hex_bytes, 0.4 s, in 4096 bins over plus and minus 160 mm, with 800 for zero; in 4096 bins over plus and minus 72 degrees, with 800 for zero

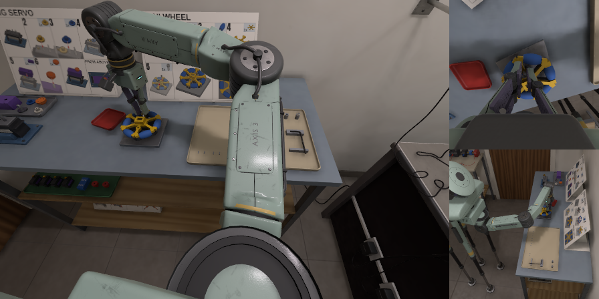R -268 408 491, 0 100 -1, 88 0 -47, 9. Base. Camera 489, 0 79 62, 100 0 0

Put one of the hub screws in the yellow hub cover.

801801837800800800FFF800800800
